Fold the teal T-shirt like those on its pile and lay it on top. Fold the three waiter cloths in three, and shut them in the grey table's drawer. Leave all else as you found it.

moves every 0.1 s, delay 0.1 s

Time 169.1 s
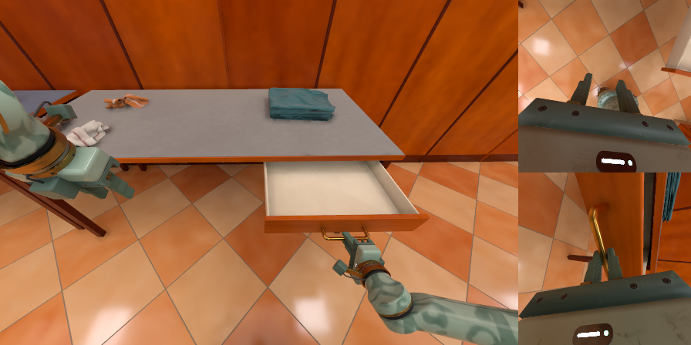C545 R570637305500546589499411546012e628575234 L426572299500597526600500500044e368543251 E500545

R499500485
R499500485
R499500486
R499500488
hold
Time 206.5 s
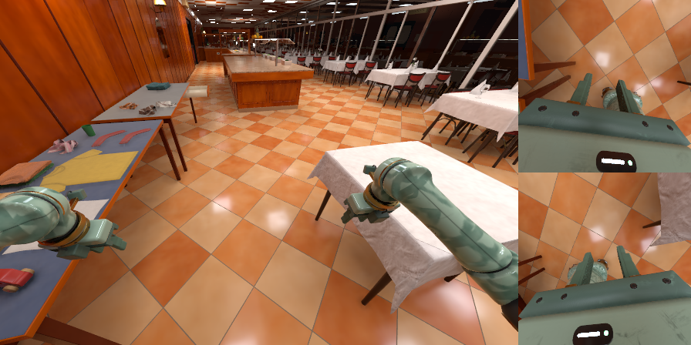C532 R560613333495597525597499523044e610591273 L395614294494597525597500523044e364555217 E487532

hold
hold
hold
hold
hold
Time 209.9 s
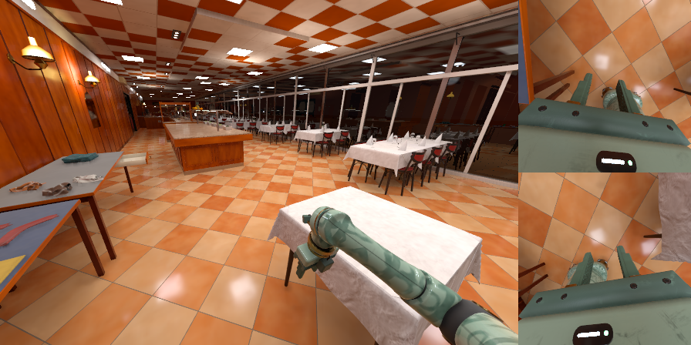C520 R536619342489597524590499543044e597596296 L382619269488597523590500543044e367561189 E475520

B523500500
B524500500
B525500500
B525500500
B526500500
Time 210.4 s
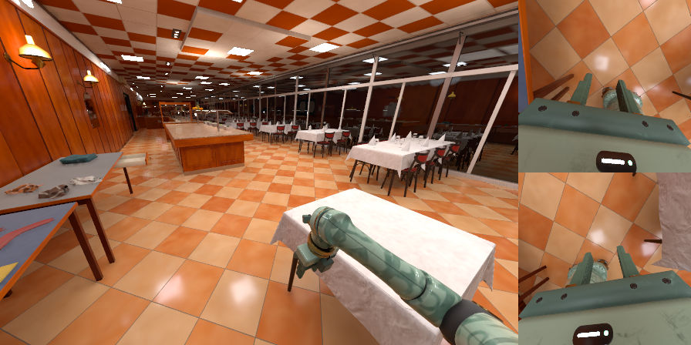C520 R536619342489597524590499543044e597596295 L382619269488597523590500543044e367561189 E475520

B526500500
B527500500
B528500500
B529500500
B529500500
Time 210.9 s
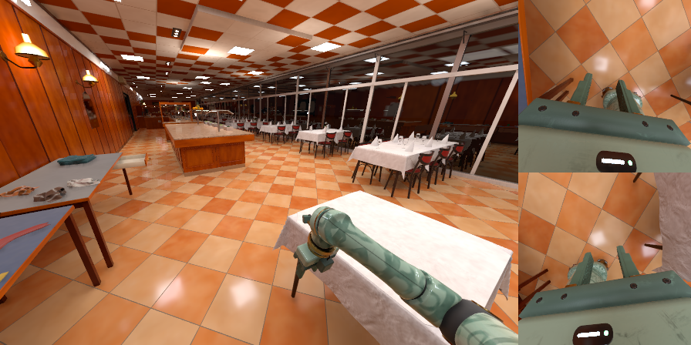C520 R536619342489597524590499543044e597596296 L382619269488597523590500543044e367561189 E475520

B529500500
B530500500
B530500500
B531500500
B531500500
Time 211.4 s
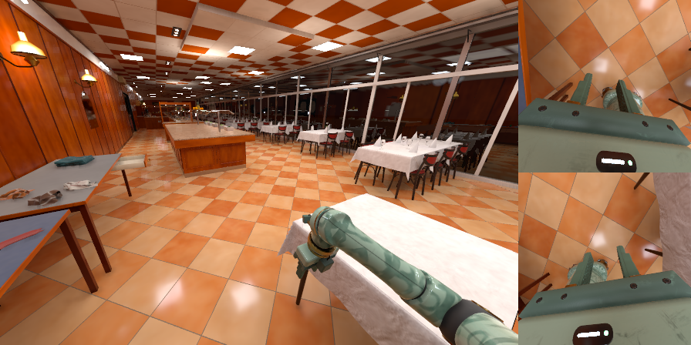C520 R536619342489597524590499543044e597596296 L382619269488597523590500543044e367561189 E475520

B532500500
B532500500
B533500500
B533500500
B533500500
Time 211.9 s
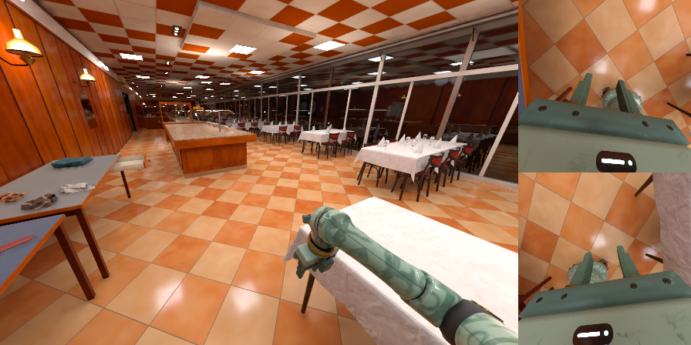C520 R536619342489597524590499543044e596596296 L382619269488597523590500543044e367561189 E475520

B533500500
B534500500
B534500500
B534500500
B535500500
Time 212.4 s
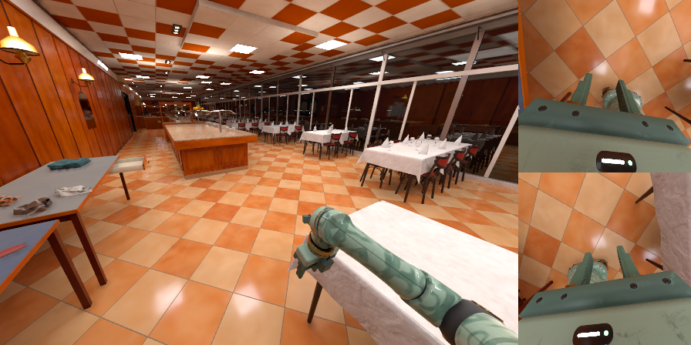C520 R536619342489597524590499543044e596596296 L382619269488597523590500543044e367561189 E475520

B535500500
B535500500
B535500500
B535500500
B535500500
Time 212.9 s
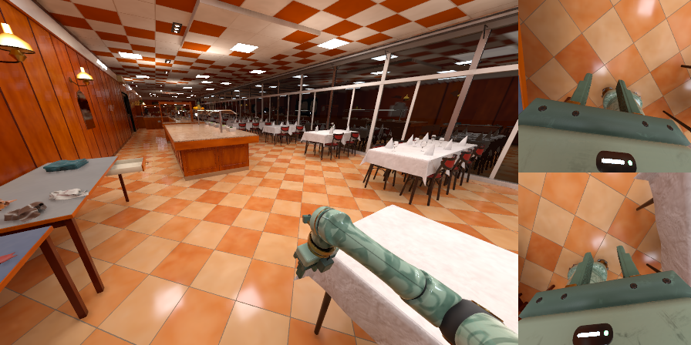C520 R536619342489597524590499543044e596596296 L382619269488597523590500543044e367561189 E475520

B535500500
B535500500
B535500500
B535500500
B535500500
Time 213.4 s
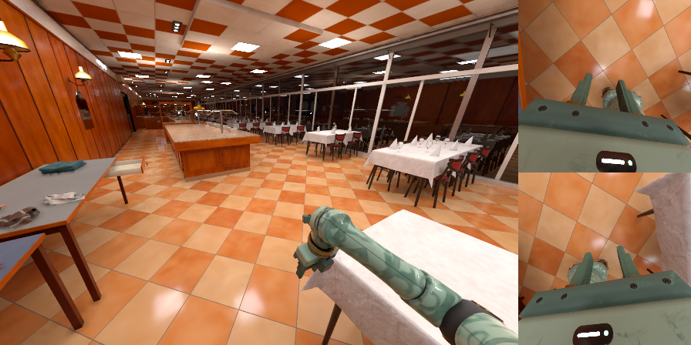C520 R536619342489597524590499543044e596596296 L382619269488597523590500543044e367561189 E475520

B535500500
B535500500
B535500500
B535500500
B535500500
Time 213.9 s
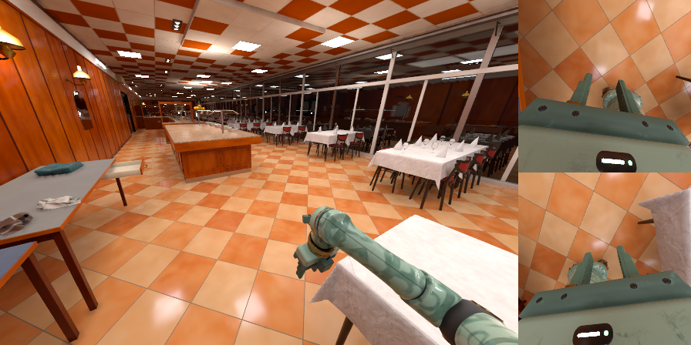C520 R536619342489597524590499543044e597596294 L382619269488597523590500543044e368561188 E475520

B535500500
B534500500
B534500500
B534500500
B534500500
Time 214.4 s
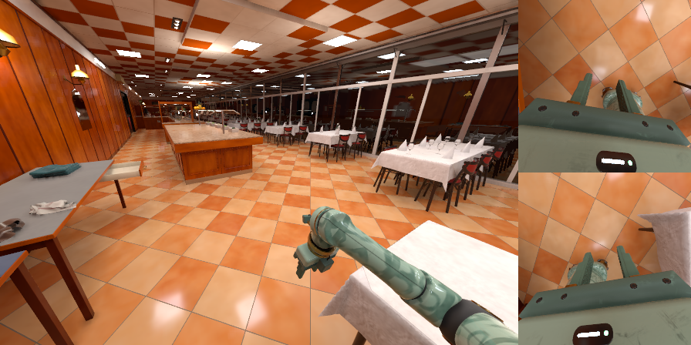C520 R536619342489597524590499543044e596596296 L382619269488597523590500543044e367561189 E475520

B533500500
B532500500
B532500500
B532500500
B532500500
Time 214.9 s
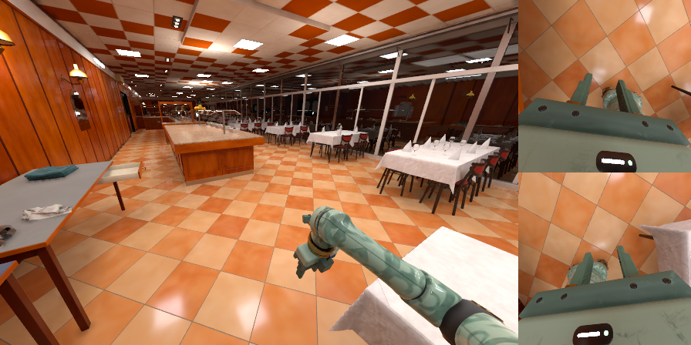C520 R536619342489597524590499543044e596596296 L382619269488597523590500543044e367561189 E475520

B531500500
B531500500
B530500500
B530500500
B529500500
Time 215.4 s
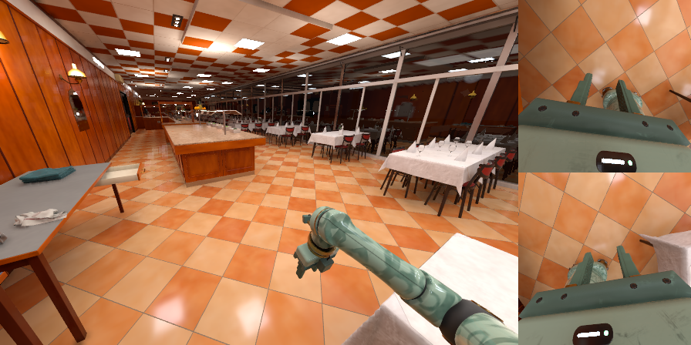C520 R536619342489597524590499543044e597596296 L382619269488597523590500543044e367560189 E475520

B529500500
B528500500
B527500500
B527500500
B526500500
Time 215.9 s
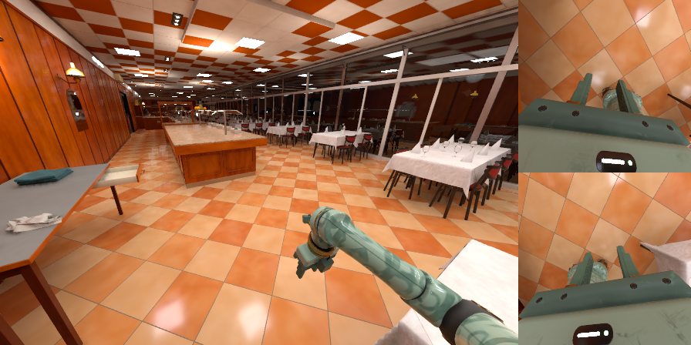C520 R536619342489597524590499543044e597596296 L382619269488597523590500543044e367560189 E475520

B526500500
B525500500
B524500500
B523500500
B523500500
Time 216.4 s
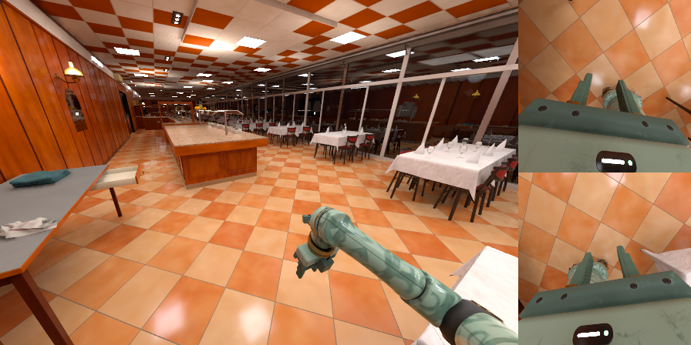C520 R536619342489597524590499543044e597596295 L382619269488597523590500543044e367560188 E475520

B523500500
B522500500
B521500500
B520500500
B519500500
